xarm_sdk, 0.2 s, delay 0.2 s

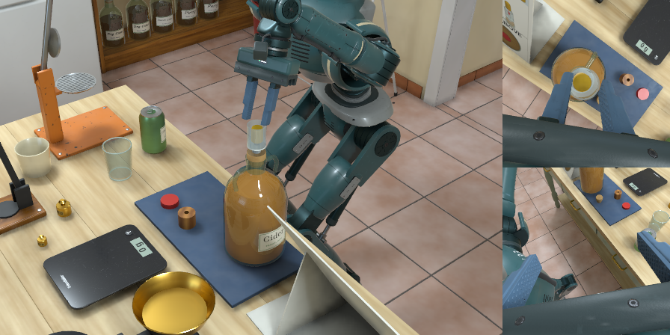R 255 -86 462, 28 77 -57, 96 -24 14, 110. L 507 518 350, 32 21 -92, 54 -84 -1, 31. Base. Camera 1032 1488 1054, -38 -71 -60, -89 46 1
right.set_servo_cartesian([254.6, -86.0, 462.0, 166.4, -54.2, 87.0])
right.set_gripper_position(850)
left.set_servo_cartesian([507.1, 517.8, 350.2, -179.6, -22.6, 32.3])
left.set_gripper_position(237)
base.move(0.0, 0.0, 0.0)

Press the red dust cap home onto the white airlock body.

right.set_servo_cartesian([254.6, -86.3, 462.0, 166.4, -54.2, 87.0])
left.set_servo_cartesian([529.8, 443.6, 356.8, -179.2, -22.5, 26.2])
left.set_gripper_position(506)
base.move(0.1, 0.1, 0.0)
